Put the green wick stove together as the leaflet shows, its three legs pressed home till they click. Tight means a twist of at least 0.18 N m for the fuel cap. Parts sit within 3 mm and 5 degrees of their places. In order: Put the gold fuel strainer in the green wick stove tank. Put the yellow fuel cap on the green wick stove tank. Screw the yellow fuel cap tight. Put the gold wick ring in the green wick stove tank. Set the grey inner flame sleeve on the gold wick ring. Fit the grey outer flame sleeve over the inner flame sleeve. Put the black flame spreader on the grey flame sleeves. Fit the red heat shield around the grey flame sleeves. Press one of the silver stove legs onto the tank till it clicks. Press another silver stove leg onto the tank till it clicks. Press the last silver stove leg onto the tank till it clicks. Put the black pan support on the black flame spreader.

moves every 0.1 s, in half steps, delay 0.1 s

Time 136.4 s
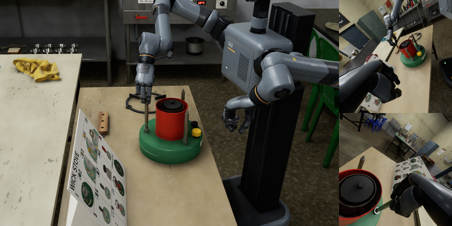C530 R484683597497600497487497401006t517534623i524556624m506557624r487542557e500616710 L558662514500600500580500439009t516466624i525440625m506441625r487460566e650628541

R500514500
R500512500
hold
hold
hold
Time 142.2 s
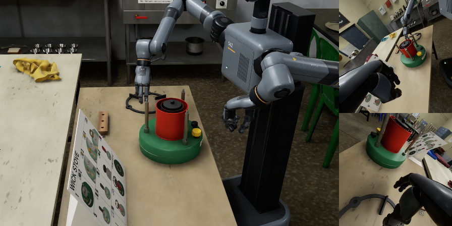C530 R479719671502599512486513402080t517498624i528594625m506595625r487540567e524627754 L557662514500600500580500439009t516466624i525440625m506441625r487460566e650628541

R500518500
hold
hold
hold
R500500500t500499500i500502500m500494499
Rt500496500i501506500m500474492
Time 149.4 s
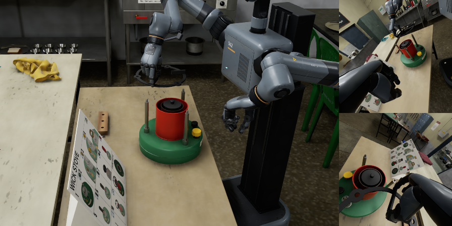C530 R491671617506599512457513411036t516512624i527583625m506545563r486543556e508609723 L557662514500600500580500439009t516466624i525440625m506441625r487460566e650629541

R527474383500516500500e493476382
R524480392500514500500e500482389
R518500413500512500500e502494407
R514522438500510500500e502504431
R508532468
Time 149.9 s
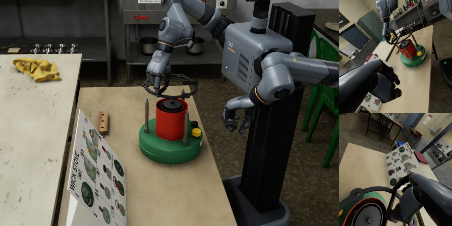C530 R498666587507599511445513417036t517512624i527583625m506545563r486543556e506604693 L558662514500600500580500439009t516466624i525440625m506441625r487460566e650629541

R501528490500502500500
R498516501
R499504503502500499500
hold
R501496502503500498500
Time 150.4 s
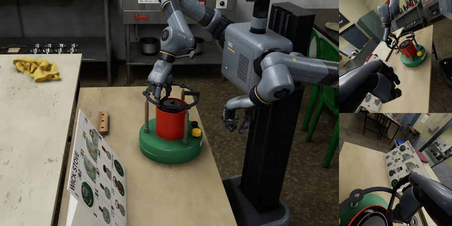C530 R499673582507599510443512419036t517512624i527583625m506545563r486543556e505606688 L557662514500600500580500439009t516466624i525440625m506441625r487460566e650629541

hold
hold
hold
hold
R500510500504500495500
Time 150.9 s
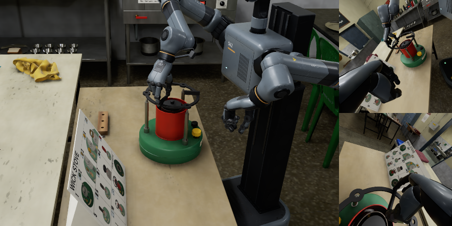C530 R499673582507599511443513419036t517512624i527583625m506545563r486543556e505606688 L557662514500600500580500439009t516466624i525440625m506441625r487460566e650629541

R500520500503500491500
R500522500
R500516500
R501514502
R503512501
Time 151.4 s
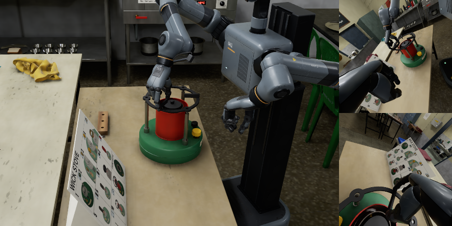C530 R499677582511599511444515419036t517512624i527583625m506545563r486543556e504609687 L557662514500600500580500439009t516466624i525440625m506441625r487460566e650629541

R503510501
R501510502
hold
R501500502
hold
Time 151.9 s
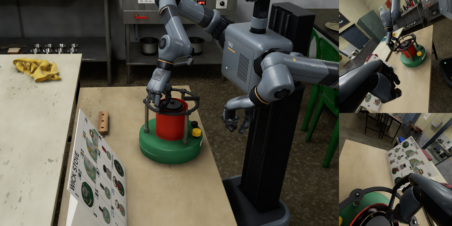C530 R499680582511599511444515419036t517512624i527583625m506545563r486543556e503610687 L558662514500600500580500439009t516466624i525440625m506441625r487460566e650629541

hold
R501504502t502516498i498484498
Rt501500500i500499500
Rt500499500i500501500
Rt500499500i500501500
R500502500500500500500t500499500i500501500
Rt500498500i500502500
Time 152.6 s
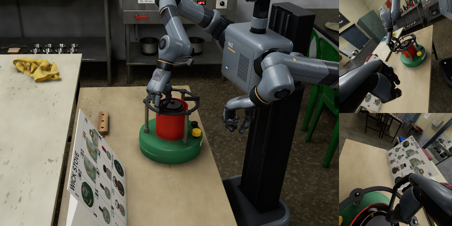C530 R499681582511599512444516419040t517510624i527586625m506545563r486543556e503610687 L558662514500600500580500439009t516466624i525440625m506441625r487460566e650629541

Rt501490499i501508500m500499504r500499504
Rt501492500i501507500m500500506r500499505
Rt500495500i500502500m500500506r500500506
Rt499500500i500498500m500500506r500499506
R501490502t500501500i500497500m500500505r500499505
